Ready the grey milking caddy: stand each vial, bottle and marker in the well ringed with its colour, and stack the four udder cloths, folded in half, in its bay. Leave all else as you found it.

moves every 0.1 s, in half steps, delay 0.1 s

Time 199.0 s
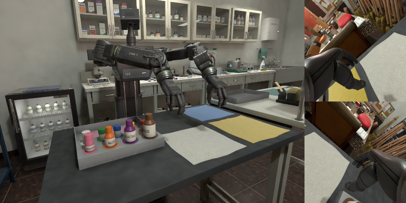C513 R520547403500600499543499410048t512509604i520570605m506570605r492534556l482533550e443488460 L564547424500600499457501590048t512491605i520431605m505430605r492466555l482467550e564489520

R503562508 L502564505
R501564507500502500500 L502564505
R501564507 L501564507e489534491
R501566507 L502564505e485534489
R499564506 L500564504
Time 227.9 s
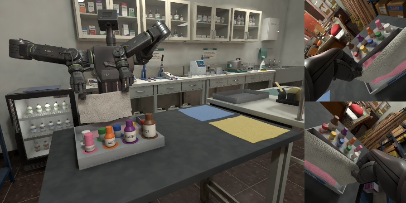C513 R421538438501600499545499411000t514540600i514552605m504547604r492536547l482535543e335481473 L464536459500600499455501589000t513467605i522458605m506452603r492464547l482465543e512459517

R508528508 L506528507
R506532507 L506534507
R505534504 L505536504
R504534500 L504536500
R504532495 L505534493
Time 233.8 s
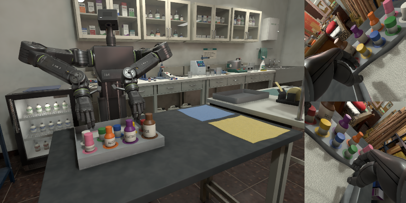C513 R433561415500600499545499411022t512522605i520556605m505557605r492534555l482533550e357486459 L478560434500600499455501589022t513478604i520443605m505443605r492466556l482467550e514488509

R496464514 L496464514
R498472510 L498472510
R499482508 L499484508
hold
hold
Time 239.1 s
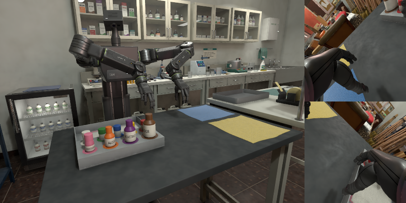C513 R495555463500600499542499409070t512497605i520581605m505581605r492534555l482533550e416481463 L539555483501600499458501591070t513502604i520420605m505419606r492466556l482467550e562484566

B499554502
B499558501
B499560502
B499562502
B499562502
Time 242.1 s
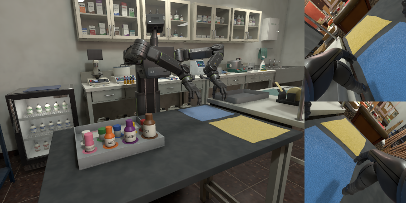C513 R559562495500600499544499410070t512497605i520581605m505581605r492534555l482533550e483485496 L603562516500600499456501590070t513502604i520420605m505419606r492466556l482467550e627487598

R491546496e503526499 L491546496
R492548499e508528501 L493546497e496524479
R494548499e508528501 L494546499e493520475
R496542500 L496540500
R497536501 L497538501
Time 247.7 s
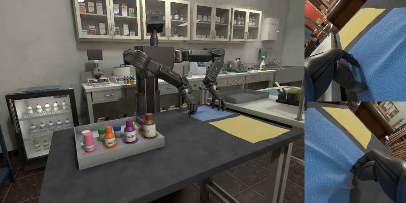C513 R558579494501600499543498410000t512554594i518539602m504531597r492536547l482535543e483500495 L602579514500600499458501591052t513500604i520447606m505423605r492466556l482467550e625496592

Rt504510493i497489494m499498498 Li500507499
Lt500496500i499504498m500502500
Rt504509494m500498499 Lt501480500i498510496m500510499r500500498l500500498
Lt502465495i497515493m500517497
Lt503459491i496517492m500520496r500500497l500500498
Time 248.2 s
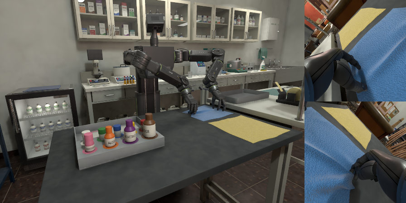C513 R557579494501600499543498410000t513555594i518538602m504531597r492536547l482535543e483500495 L601579514500600499458501591045t512497605i520453604m505425605r492466556l482467550e625496592

Lt504464488i495517494m499518496l500500498
Lt503475489i494514495m499515497r500500498
Lt503473487m500511498r500500498l501500498
Lt504468484m500508498r500500498
Lt504465483m500507499r500500498l500500498
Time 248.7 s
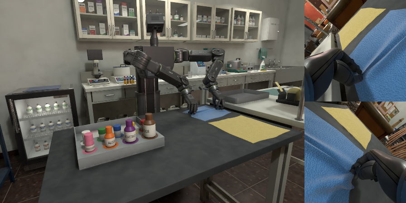C513 R557579494501600499543498410000t513555594i518538602m504531597r492536547l482535543e483500495 L601579514500600499458501591005t513477604i518467602m505453600r492466552l482467547e625496592

Lt504465482m500506499r500500498l500500498
Lt504464482r499500498
Lt505463481m500503499r499499498l500499498
Lm500503499
hold
Lt504463481r500499499l500499499
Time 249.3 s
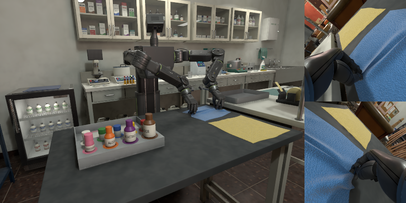C513 R557579494501600499543498410000t513555594i518538602m504531597r492536547l482535543e483500495 L601579514500600499458501591000t513476604i518466602m505461599r491466548l482466543e625496592

hold
Lr500499499
R499496502 L500498500r500499499
R499492502 L500494500
R499488502 L499490502
R497482501 L497484501t504462481
R497476501 L497476501
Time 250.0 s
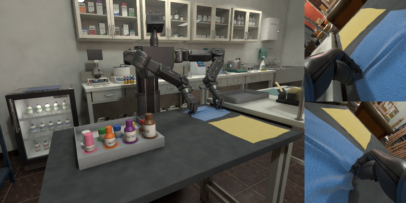C513 R558578494501600499543498410000t513555594i518538602m504531597r492536547l482535543e483499495 L602578514500600499458501591000t513473604i519465603m505461599r492464547l482465543e626496592

R497472501 L497472501t505466481i494513492
R497470501 L497468501
R497470501 L497470501m498506498
R497470501 L497468501t507470483
R497472501 L497470501
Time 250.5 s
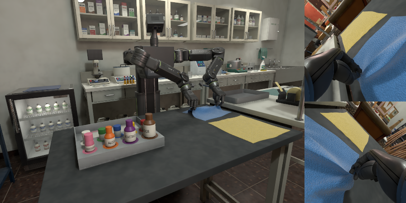C513 R558572495501600499543498410000t512555594i518538602m504531597r492536547l482535543e482496495 L601572514500600499458501591000t510467602i519464603m504457601r492464547l482465543e626493594

R497478501 L497478501t507472484m501507496
R497486501
hold
L497496501
hold
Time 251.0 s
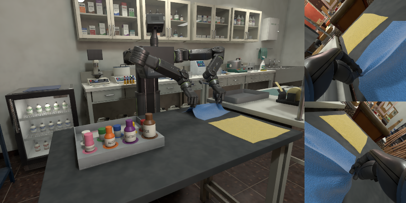C513 R558569494501600499543498410000t512555594i518538602m504531597r492536547l482535543e481494494 L601569514500600499458501591000t510466602i519464603m507456601r492464547l482465543e626491595

hold
R497494501 L499494502
R497488501e504488502 L499488502
R497480501 L499480502
R497472501 L497472501
R497464501 L497464501
R498458499 L497456501500498500500
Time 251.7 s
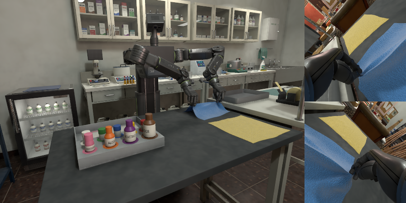C513 R557566494501600499543498410000t512555594i518538602m504531597r492536547l482535543e481492494 L602566515500600499458501591000t510466602i519464603m507456601r492464547l482465543e626490596

R498450499502498501500e497458503 L499450502e500472509
R498442499e501440507 L499444502
R497438501e499438508 L497438501
R497438501 L497436501500498500500
R497438501 L498436504
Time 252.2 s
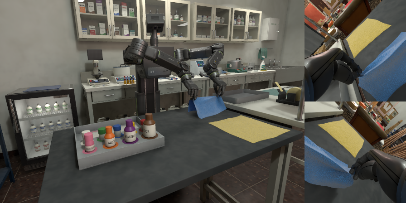C513 R558556494501600499543499410000t512555594i518538602m504531597r492536547l482535543e480482495 L602556515500600499457501590000t510466602i519464603m507456601r492464547l482465543e627484598

R497438501500498500500e496454509 L498438504
R497436501e496442514 L499438502
R497438501e495442515 L497438501500498500500
R497444501 L497444501
R497450501 L497450501
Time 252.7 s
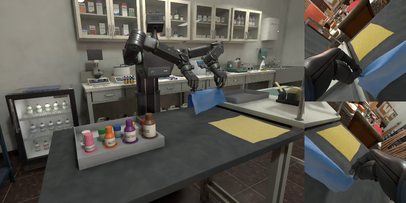C513 R558543494501600499544499410000t512555594i518538602m504531597r492536547l482535543e478472497 L602543515500600498456501590000t510466602i519464603m507456601r492464547l482465543e626479601

R498460499 L497458501
R497468501501498503500 L497466501501498498500
R497476501t504506496i498490495m500499500r500500499l500501499 L497476501
R497482501t502499501i500494497m499503502r500501498l500501498 L497484501
Rt500492506i501498499m499506504 L497490501
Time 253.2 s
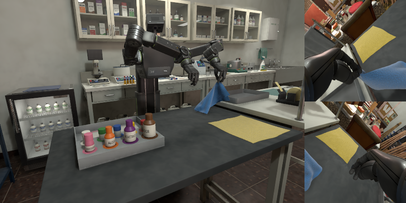C513 R557535494500600500545500411000t512555594i518538602m504531598r492536547l482535543e476467498 L602535515501600499455501589000t510466602i519464603m507456601r492464547l482465543e626476603

Rt499485509i501503501m499510506r499501498
Rt498483509i501506502m500509505r499500500l500500501
Rt499486506r500499502l500499502
Rt498489505i501502501m501504503r500499504l501499503
Rt497489504m500504502r500499504l501499503
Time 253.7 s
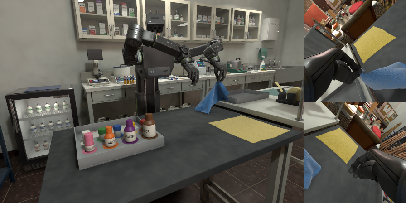C513 R558534494500600500545500411000t513549600i520541603m504537602r491536546l481535542e476466498 L602534515501600499455501589000t510466602i519464603m507456601r492464547l482465543e626476603

Ri501501501r500499503
Rt496490504i501500501m500503502l500499502
Rt496490503
hold
hold
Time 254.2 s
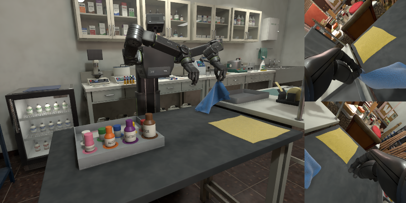C513 R558534494500600500545500411000t514548601i522541604m504537602r491535550l482534546e476466498 L602534515501600499455501589000t510466602i519464603m507456601r492464547l482465543e626476603

R497498501i501500500
Rl501500500
hold
hold
hold
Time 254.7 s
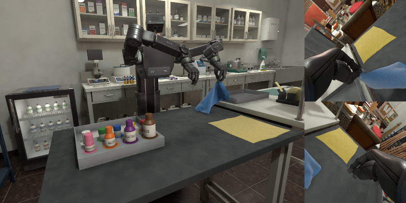C513 R558534494500600500545500411000t514547600i522540604m504536602r492535550l482534546e476466498 L602534515501600499455501589000t510466602i519464603m507456601r492464547l482465543e626476603

hold
hold
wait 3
R497502501t495490503i501502501m500505502r500500501 L499500502
R499506502t495480505i503511503m500515504r500500502l500500501 L500500500
R500512500t495471505i504523503m500524504r500500503l500499502 L502502501
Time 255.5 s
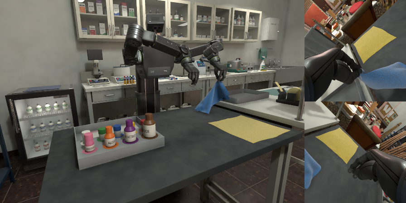C513 R558534494500600500545500411000t514547600i522540604m504536602r492535551l482534546e476466498 L602534515501600499455501589000t510466602i519464603m507456601r492464547l482465543e626476603

R503516499t495462504i502527501m500532504l500498503 L503504499
R503520499i499517499l500499502 L505508498
R504526500499502497500t500486499i498511498m501513499r500500502 L506510496
R504532500t502495499i498505499m501506500l500501501 L509512495e499500493
R505536498i497503500 L511512496
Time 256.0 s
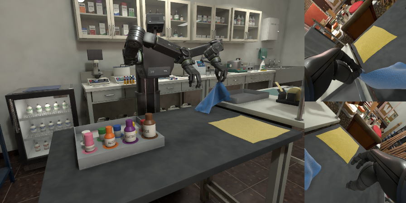C513 R559538494500600500545500411046t509509605i524568606m504568605r492535554l482532549e478469498 L603535514501600499455501589000t510466602i519464603m507456601r492464547l482465543e626477603

R506538496m500501500r500499501 L511512496
R508538497t501500500e520520500 L511512496
R508538497i499500500 L511514496
R507538499 L511514496500500500500
R507538499500502500500t501500500 L511514496
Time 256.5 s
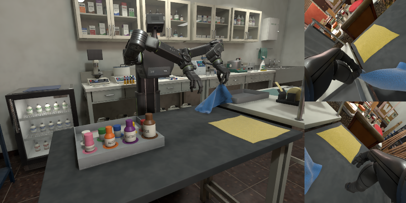C513 R561546493500600500544499410050t511508604i521571606m505571605r492534555l482533550e481473497 L606538513501600499455501589000t510466602i519464603m507456601r492464547l482465543e626477602

R510538498i499500499 L511514494
R512538499 L511514494
R514538498498502499500i499500500 L511514494
R516536498 L511512496500500500500
R516534498 L511512496
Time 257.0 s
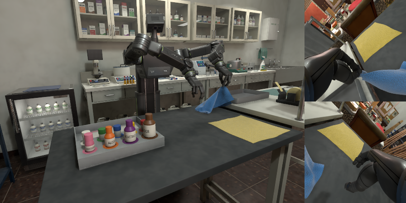C513 R563554492500600500543500410050t512508604i520571605m505571605r492534555l482533550e485479497 L609542512501600499455501589000t510466602i519464603m507456601r492464547l482465543e626479601

R516530498 L508512497
R513526499 L506510496
R511522500 L505508498
R509516500e517512505 L505506498
R506512501e511504505 L503504499
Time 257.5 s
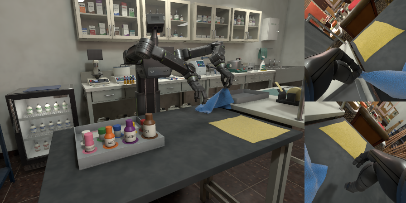C513 R567561492500600499543499410050t512508604i520571605m505571605r492534555l482533550e489484498 L611544511500600499455501589000t510466602i519464603m507456601r492464547l482465543e626480601

hold
R500504500 L498500499
hold
hold
hold
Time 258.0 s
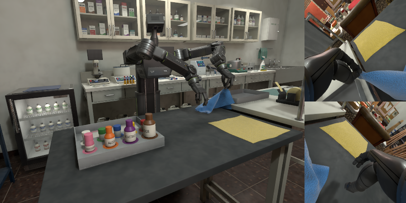C513 R568563492500600499543499410050t512508604i520571605m505571605r492534555l482533550e491484499 L612545510500600499455501589000t510466602i519464603m507456601r492464547l482465543e626480600

hold
R497498501501500498500 L497496503
R497498501502500495500 L495492502
R496500500503500493500 L493486501
R495500502505500489500e477520488 L491482500
R495500502506500487500 L489478500
R496500500506500485500e470534484 L487474501
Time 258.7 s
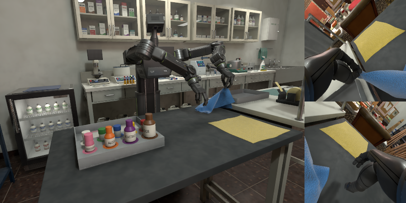C513 R568563492504600501543499410050t512508604i520571605m505571605r492534555l482533550e489485498 L611544510500600499455501589000t510466602i519464603m507456601r492464547l482465543e626480601

R496500500508500482500 L487470501
R496502500512500479500 L485466500
R496500500512500477500 L485462500
R496500500511500476500 L485460500e493478495
R495500502511500476500 L485460500
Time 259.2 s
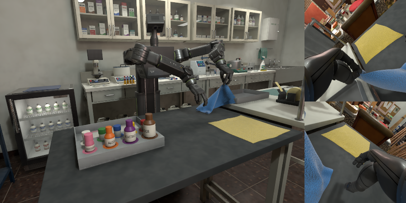C513 R568563492517598507543499410050t512508604i520571605m505571605r492534555l482533550e482491495 L609538510500600499455501589000t510466602i519464603m507456601r492464547l482465543e626477601

R495502502510500478500 L485462500
R496502500512500479500 L485462500
R496502500512498477500 L485462500
R496500500512498477500e466522494 L485462500
R494502499511500476500 L487460501
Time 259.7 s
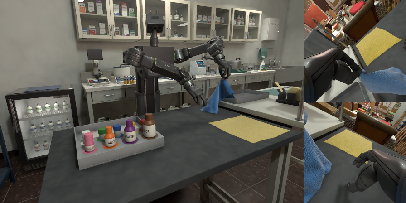C513 R569563492532594515543500410050t512508604i520571605m505571605r492534555l482533550e474496493 L606530510500600499455501589000t510466602i519464603m507456601r492464547l482465543e625474601

R495502502511500476500 L487460499
R495502502511500476500 L487460499
R496502500511500476500 L487462499
R496502500512500477500 L487460499
R496502500512500477500 L487460499
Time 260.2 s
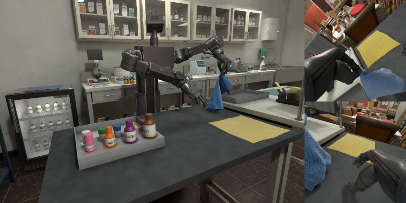C513 R568564492547585522543500410050t512508604i520571605m505571605r492534555l482533550e467502492 L604522509500600499455501589000t510466602i519464603m507456601r492464547l482465543e624470600

R495502502512500479500 L489462500
R497502503509500480500e477528503 L489464500e493480497
R497502501508500482500 L491468500
R497502501506498485500 L491474500
R497500501506498487500 L493480501
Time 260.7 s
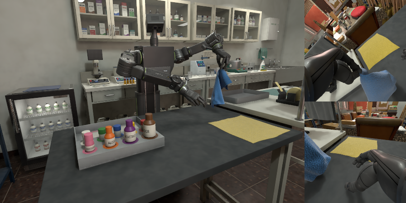C513 R568564493559576528543500410050t512508604i520571605m505571605r492534555l482533550e461508492 L602515509500600499455501589000t510466602i519464603m507456601r492464547l482465543e623467600

R497500501504500491500 L494484499
R497500501503500493500
L497492501
hold
hold
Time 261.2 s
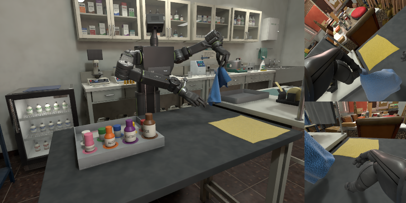C513 R568564493564570531544500410050t512508604i520571605m505571605r492534555l482533550e458512493 L601512509500600499455501589000t510466602i519464603m507456601r492464547l482465543e622466600

hold
hold
hold
hold
hold
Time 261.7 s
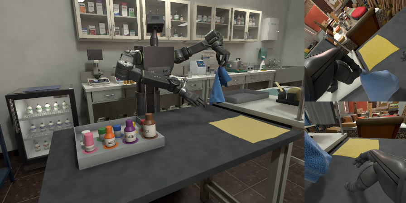C513 R568564493564570531544500410050t512508604i520571605m505571605r492534555l482533550e458512493 L602511509500600499455501589000t510466602i519464603m507456601r492464547l482465543e622466600

hold
hold
hold
hold
hold
